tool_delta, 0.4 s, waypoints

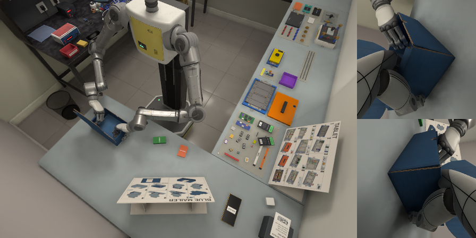R -565 1072 574, -33 71 -62, 80 -14 -59, 6, tips 17 41 133, 24 63 134, 7 64 136, -11 67 131. L -378 1066 449, -34 83 -45, 83 4 -56, 17, tips 17 -37 132, 25 -72 135, 6 -70 135, -11 -68 132. Base. Camera 1092, 0 87 49, 100 0 0

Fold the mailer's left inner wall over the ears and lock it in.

R509493514499491499494t500507498i500499500m500495498r500499500 L501504504503500498483t500491498i499509498m500507499r500503499 B500500500
